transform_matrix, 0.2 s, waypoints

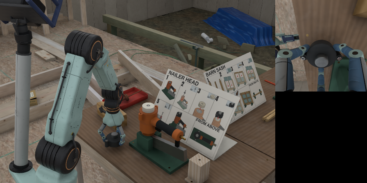R 302 167 49, 0 0 -100, 90 -43 0, 74, tips 0 -43 146, 39 22 146, -40 23 147. Base. Camera -374 -888 971, 54 70 -48, 79 -61 -1
matrix: 0.431 0.902 -0.004 0.302 0.902 -0.431 0.002 0.167 0.001 -0.004 -1.000 0.049; gripper: 0.074; thumb: 0.000 -0.043 0.146; index: 0.039 0.022 0.146; middle: -0.040 0.023 0.147
base: 0.000 0.000 0.000

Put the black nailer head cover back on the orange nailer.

matrix: 0.432 0.902 -0.004 0.302 0.902 -0.432 0.002 0.167 0.000 -0.005 -1.000 0.099; gripper: 0.059; thumb: 0.000 -0.027 0.142; index: 0.018 0.010 0.141; middle: -0.018 0.011 0.141
